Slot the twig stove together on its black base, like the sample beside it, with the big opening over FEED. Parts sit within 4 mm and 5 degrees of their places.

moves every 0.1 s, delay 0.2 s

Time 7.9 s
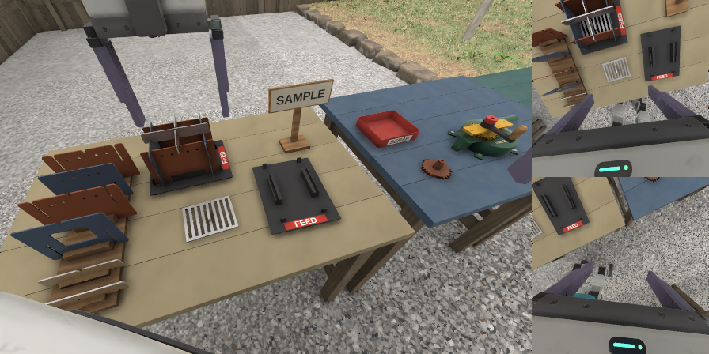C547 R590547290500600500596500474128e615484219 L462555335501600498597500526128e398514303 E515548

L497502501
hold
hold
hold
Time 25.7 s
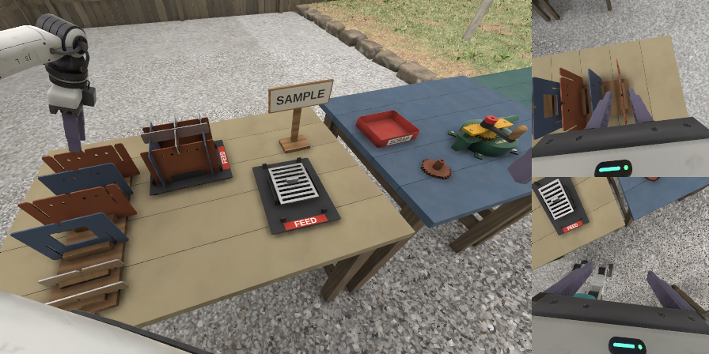C547 R590548290500600500596500474128e615484220 L374597368461591488470500595040e391530302 E515548

L501513501
L501523501
L501530500
L500529500501499500500
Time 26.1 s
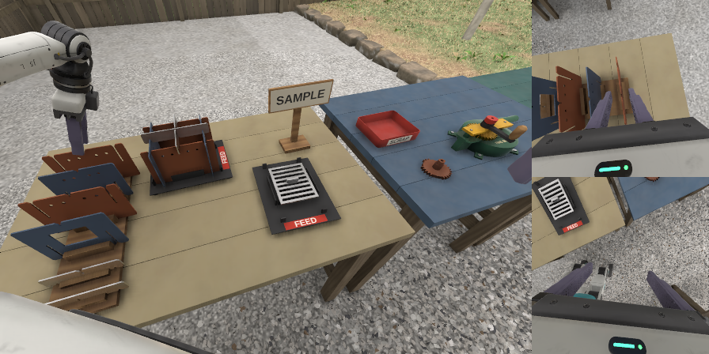C547 R590548290500600500596500474128e615484220 L374602369461591488470500595040e392532303 E515548

L500524501
L500516500500500500500
L500510500
hold
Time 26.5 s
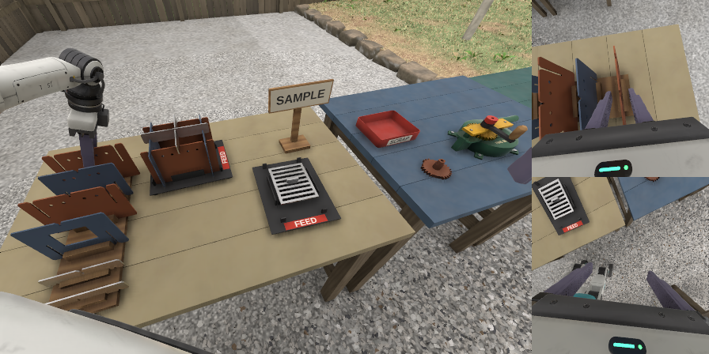C547 R590548290500600500596500474128e615484219 L374613369461591488469500595040e393536304 E515548

hold
L501500500500500500460
hold
L500500500
hold
